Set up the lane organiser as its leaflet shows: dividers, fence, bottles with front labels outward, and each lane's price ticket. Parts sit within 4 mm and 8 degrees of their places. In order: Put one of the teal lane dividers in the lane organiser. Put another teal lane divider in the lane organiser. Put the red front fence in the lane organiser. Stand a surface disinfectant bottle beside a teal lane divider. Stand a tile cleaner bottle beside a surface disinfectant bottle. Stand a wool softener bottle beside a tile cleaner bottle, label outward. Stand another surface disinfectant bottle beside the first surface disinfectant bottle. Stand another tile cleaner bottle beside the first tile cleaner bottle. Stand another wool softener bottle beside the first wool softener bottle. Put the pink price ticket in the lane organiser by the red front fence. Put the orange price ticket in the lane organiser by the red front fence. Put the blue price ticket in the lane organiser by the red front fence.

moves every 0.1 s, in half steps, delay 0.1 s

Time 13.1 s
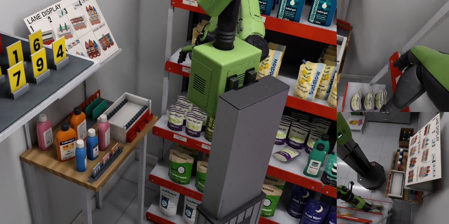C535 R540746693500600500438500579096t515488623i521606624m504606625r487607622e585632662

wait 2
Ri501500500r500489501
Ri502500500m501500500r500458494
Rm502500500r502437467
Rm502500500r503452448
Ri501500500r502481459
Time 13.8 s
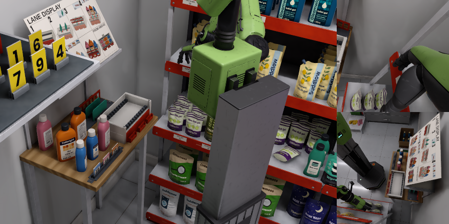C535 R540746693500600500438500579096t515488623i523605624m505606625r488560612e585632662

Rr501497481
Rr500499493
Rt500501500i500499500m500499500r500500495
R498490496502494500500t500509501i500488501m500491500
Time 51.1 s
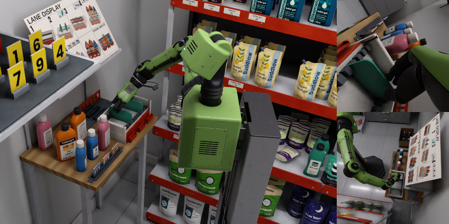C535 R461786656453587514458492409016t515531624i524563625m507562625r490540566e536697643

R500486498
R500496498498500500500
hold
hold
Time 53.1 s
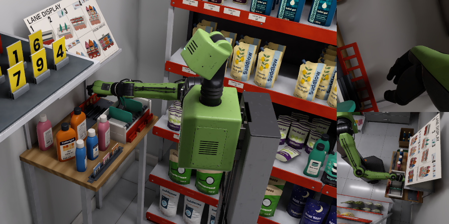C535 R429784680464569563409458494021t515529624i524564625m506565625r490540566e535744627

R457518526481546481500
R461518523477542477500
R465518517475534475500
R472516511473526475500
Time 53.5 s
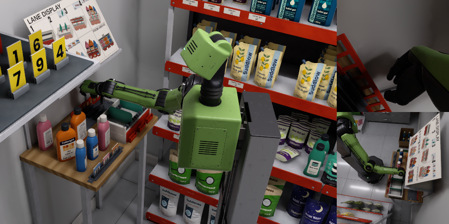C535 R421789685494580560409470529021t515529624i524564625m506565625r490540566e512748618

R480516505479516481500
R488514502486508489500
hold
R500500500498500500500
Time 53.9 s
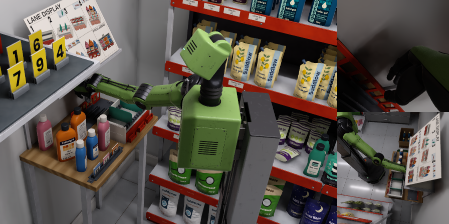C535 R416794685512588547411488544021t515529624i524564625m506565625r490540566e492739613

R502500500500500500500
R500500500
hold
R500502500
R498516496498498500500
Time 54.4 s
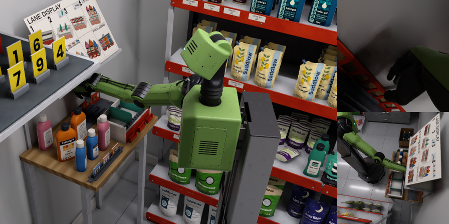C535 R416794686512588546411489545021t515529624i524564625m506565625r490540566e491738613

R496530494
R498534496498496502500
R498528498498496502500
R500516500
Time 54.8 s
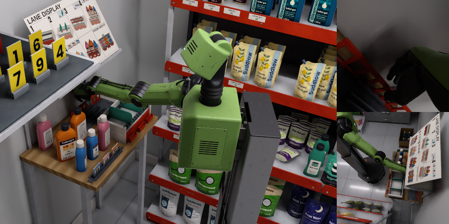C535 R416799685511589545410489543021t515529624i524564625m506565625r490540566e489736611

R500504500
hold
hold
Rt500506500i500495500m500496500
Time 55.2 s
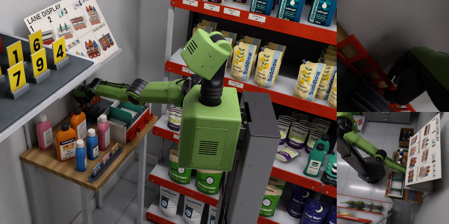C535 R416801685510589545410489542021t515529624i524564625m506565625r490540566e486733611

hold
Rt500505500i500495500m500496500
Rt500505500i500495500m500496500
Rt500505500i500495500m500496500
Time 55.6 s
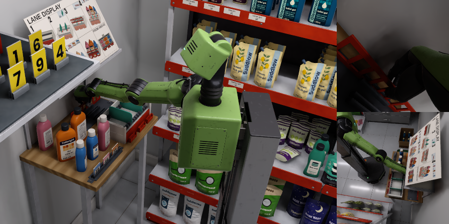C535 R416801685510589545410489542010t515535624i524559625m506561625r490540566e486733611

Rt500505500i500494500m500496500
Rt500505500i500494500m500496500
Rt500500499i500499500m501496501
Rt500500499m500495500
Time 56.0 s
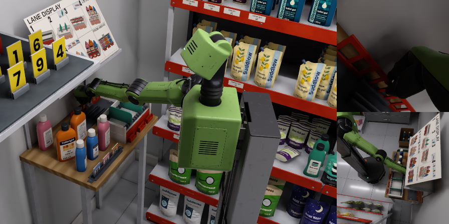C535 R416801685510589545410489542002t515539625i524554626m506556625r490540566e486733611

Rt500507498i499495498m500499499
Rt501514497i498493498m500499498r500500498
Rt502518495i498492498m500497497r500500497
Rt502515495i498491497m499494497r500500497
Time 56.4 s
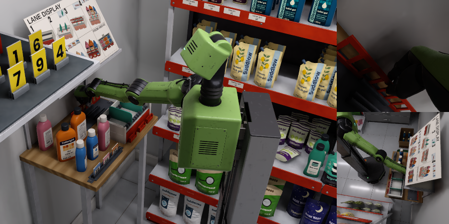C535 R416801685510589545410489542000t515539625i524553626m506555625r490540566e486734611

Rr500500497
Rr500500497
Rm500494497r500500497
hold
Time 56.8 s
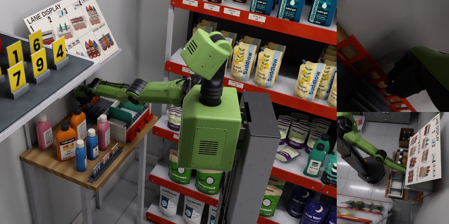C535 R416801685510589545410489542000t515540625i525553626m506555625r490540561e486734611

R500490500r500501497
R500476500502502498500
R500464498504502498500
R500458492506500498500r500501498
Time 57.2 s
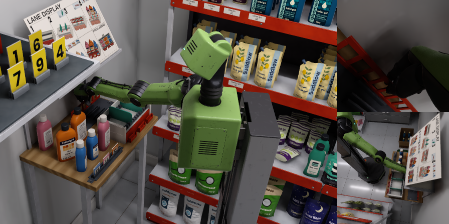C535 R416798685511588545410489543000t515540625i525553626m506555625r490541558e488736611

R499458480510494500500
R499458464516486505500
R498460446520478511500
R491458428517474515500
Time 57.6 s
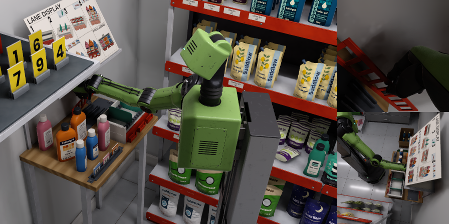C535 R416789680507584554408484536000t515540625i525553626m506555625r490542556e498744613

R483456411513472517500
R476452403509474518500
R470454401503478518500
R468454401497482518500
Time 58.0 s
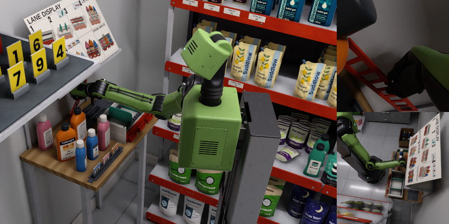C535 R412779662486578561406470516000t515540625i525553626m506555625r490542556e512753614

R470458401493484518500
R474462401489488518500t503514495i497491496r500501500
R478468401487488516500
R482474401485490513500
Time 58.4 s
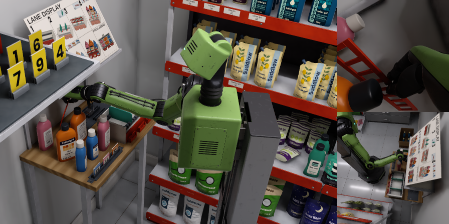C535 R405770642470579554409459509000t515540625i524552626m506555625r490543556e514757610

R490480398486488511500
R500480394488486510500
R512480394490486508500
R524480403496486504500
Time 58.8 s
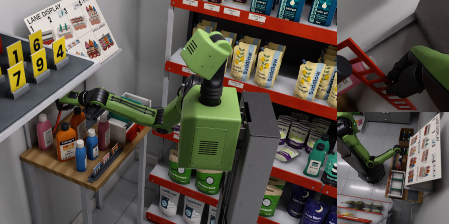C535 R403766620459580543412453505000t515540625i524552626m506555625r490543556e514762602

R531482415500486500500
R535480427502486500500
R536478439504488500500
R534478449504490498500
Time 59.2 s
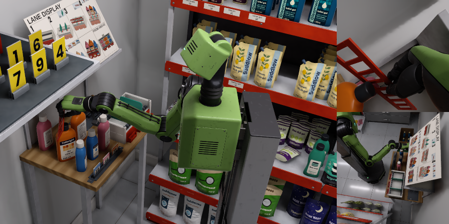C535 R410761603454580539413452496000t515540625i524552626m506555625r490543556e517767596

R532478457504492498500
R534474459506492498500
R542468458506492498500
R552460454508492498500t504515495
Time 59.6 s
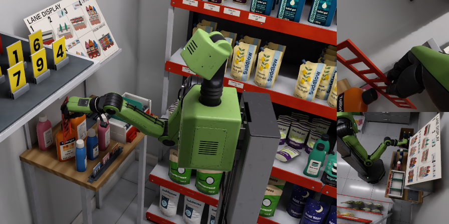C535 R417756594453578540413453489000t515540625i524552626m506555625r490543556e520770592

R556460456508492498500
R549466464508492498500
R535478475
R514490489502498498500
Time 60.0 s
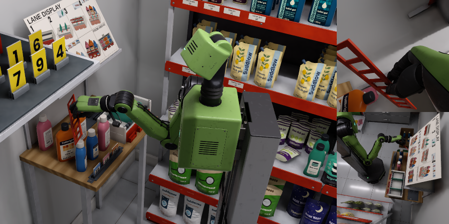C535 R428748586451577541413454481000t515540625i524552626m506555625r490543556e522772589

R502498496
hold
hold
B500500497
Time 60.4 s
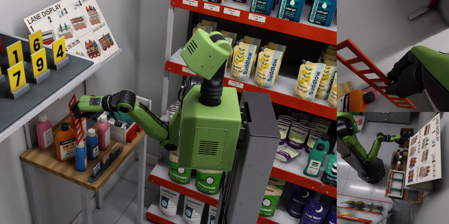C535 R429747585451577542413455481000t515540625i524552626m506555625r490543556e522772588

B500500485
B500500468
R502500502 B500500451
R504500504 B500500439
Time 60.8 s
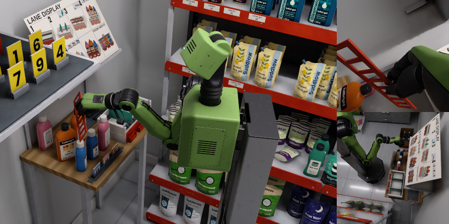C535 R433747593454577544412455486000t515540625i524552626m506555625r490543556e525772589

B500500432
B500500432
B500500438
B500500448
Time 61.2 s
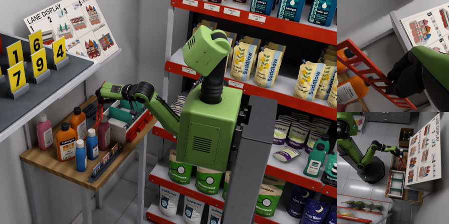C535 R451747615463577552411455503000t515540625i524552626m506555625r490543556e540772594

B500500463
B500500481
R498498498
R496498498
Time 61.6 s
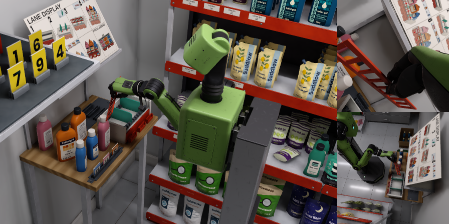C535 R461747624468577556412455512000t515540625i524552626m506555625r490543556e549772595

hold
hold
hold
R510510510500504488500
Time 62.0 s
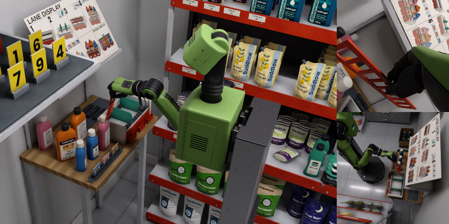C535 R460747624468577556411455511000t515540625i524552626m506555625r490543556e548772595

R517520523501508476500
R523526535499510470500
R526528541499514468500
R534530547497518470500
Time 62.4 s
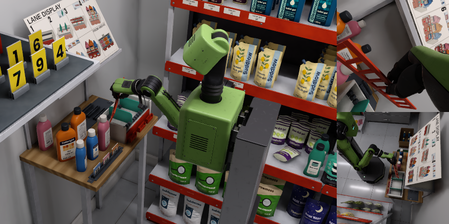C535 R464752629485581557406470517000t515540625i524552626m506555625r490543556e547771598

R538528553495522474500
R542528558495526476500
R544530560495528480500
R544534562495528482500
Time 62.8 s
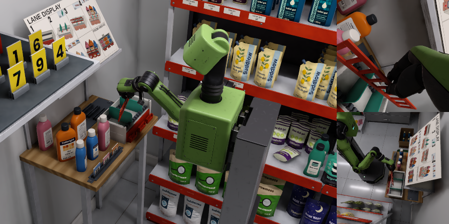C535 R473758640509584554406489533000t515540625i524552626m506555625r490543556e547766606

R540540560493528484500
R530546549492524490500
R519548537494518494500
R509548522494512498500
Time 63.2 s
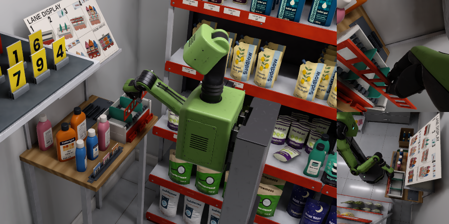C535 R481767651527585546413500550000t515540625i524552626m506555625r490543556e552763612

R504540512496506502500
R500524504
hold
R500500500500500500500
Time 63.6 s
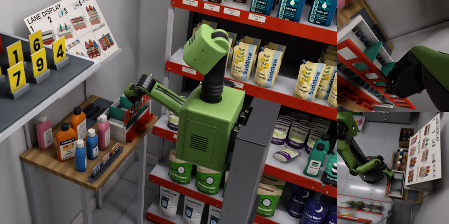C535 R482774654528586543415501553000t515540625i524552626m506555625r490543556e555763611

hold
R498500500
R496508500498500500500
R494518500
R496514500
hold
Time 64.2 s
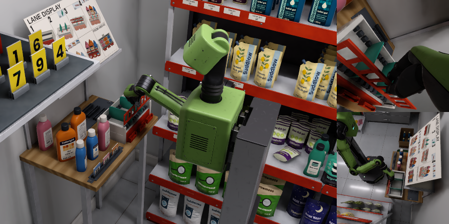C535 R482776654528586542415502553000t515540625i524552626m506555625r490543556e554763611

R500500500500500500500
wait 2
R500508500498500498500
R500516500
R498520500
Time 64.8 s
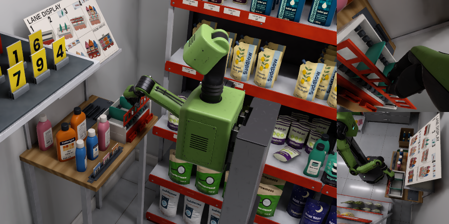C535 R481778654529586541415503553000t515540625i524552626m506555625r490543556e554764610

R498520500498500500500
R500520500498500500500
R500520500
R500520500498500500500
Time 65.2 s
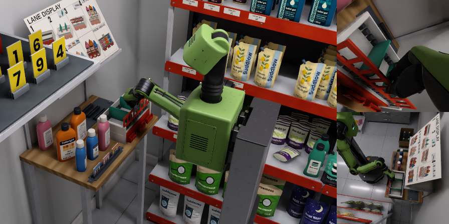C535 R481782654529587540415504553000t515540625i524552626m506555625r490543556e555765609

R500520500
R500520500498500500500
R500520502
R500520502498500500500
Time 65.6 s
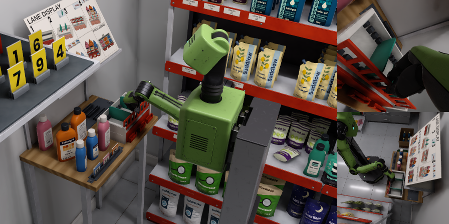C535 R481786654529587539415505553000t515540625i524552626m506555625r490543556e556765608

R500518500
R500512500
hold
hold
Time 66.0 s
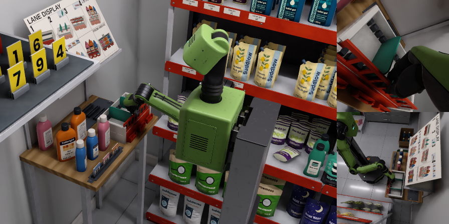C535 R481790654529588538415505553000t515540625i524552626m506555625r490543556e556766607

Rt502508498i499496499m500498499
Rt501500500i500499500m500499500
Rt500499500i500501500m500502500
Rt500497500i500504500m500503500
Rt500497500i501506501m500504500
Rt500492499i500509500m500508500r500499502
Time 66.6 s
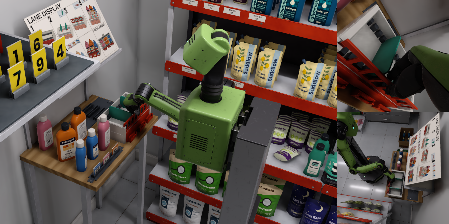C535 R481790654529588538415505553002t515538625i525553626m506556625r490543556e556766607

Rt500494499i499506499m500505500r500498506
Rt500497499m500502500r500497507
Rr500499506
Rr500500504
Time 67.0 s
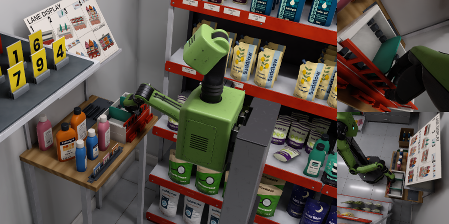C535 R481790655529588538415505553016t515531624i524562625m506563625r490541560e556766607

R498492498500500498500
R498476498
R498466498502500500500r500500501
R498464498502502500500
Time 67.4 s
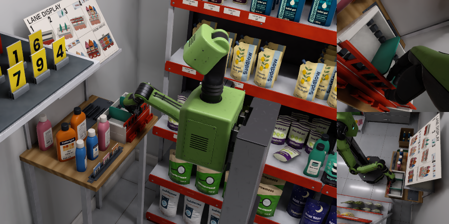C535 R481789654530588538415506553016t515531624i524562625m506562625r490541565e555766607

R498474498
hold
R500496500
hold
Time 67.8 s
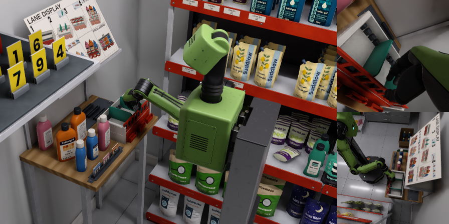C535 R481783654530587538416506554016t515531624i524562625m506562625r490541566e553765609

hold
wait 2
R502502500
hold
hold
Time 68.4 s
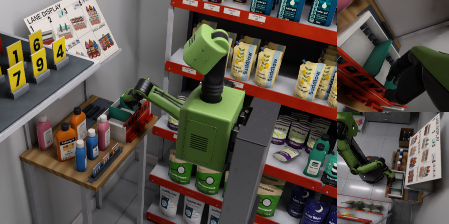C535 R481782654530587538416506554016t515531624i524562625m506562625r490541566e554765609

hold
R500496500
R500484500e500486500
R500468500e502468500
R500454500e500456500
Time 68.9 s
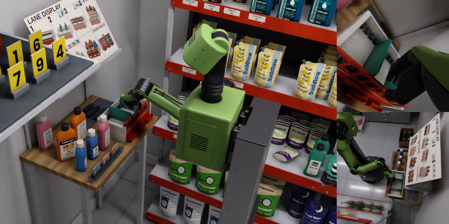C535 R481781654531587538416506554016t515531624i524562625m506562625r490541566e554764609

R500446500e498452502
R500442500e496452504
R500446500e500452502
R500454500e502454500
